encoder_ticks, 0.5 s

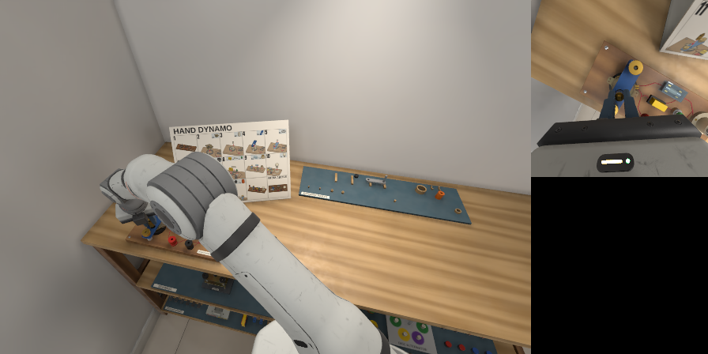R joints -67 53 73 -10 44 40, 356 640 73, 18 12 -98, 56 -83 0, 14. Torso joints 556. Base. Camera 3 168 730, 69 16 -71, 23 -97 0
1282,2650,2877,1938,2548,2498,14,556,0,0,2048

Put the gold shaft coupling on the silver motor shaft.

1282,2648,2875,1944,2559,2493,0,556,0,0,2048
